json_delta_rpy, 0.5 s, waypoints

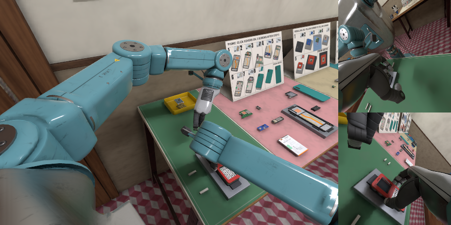R 461 136 43, 1 0 -100, 97 -26 1, 45, tips 15 16 124, 21 76 126, 4 76 126. L 501 281 93, -3 5 -100, 88 48 0, 27, tips 16 -18 107, 16 -76 108, 6 -44 74. Base. Camera 158 62 490, 51 55 -66, 73 -68 0

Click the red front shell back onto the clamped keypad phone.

{"right": {"position": {"x": -1.4, "y": -1.5, "z": -6.0}, "rotation": {"roll": 0.6, "pitch": 0.1, "yaw": 0.2}, "grip": 0.31, "thumb": {"thumb_x": 0.0, "thumb_y": 18.0, "thumb_z": -3.0}, "index": {"index_x": -0.9, "index_y": -11.0, "index_z": -1.9}, "middle": {"middle_x": -0.6, "middle_y": -5.8, "middle_z": -1.0}}, "left": {"position": {"x": -0.1, "y": 0.2, "z": 0.0}, "rotation": {"roll": 0.1, "pitch": 0.0, "yaw": -0.5}, "thumb": {"thumb_x": 0.9, "thumb_y": 0.1, "thumb_z": 0.1}, "index": {"index_x": -0.1, "index_y": -0.1, "index_z": 0.0}, "middle": {"middle_x": 0.0, "middle_y": 0.0, "middle_z": 0.1}}, "base": {"forward": -0.5, "left": 0.0, "turn_left": 0.0}}
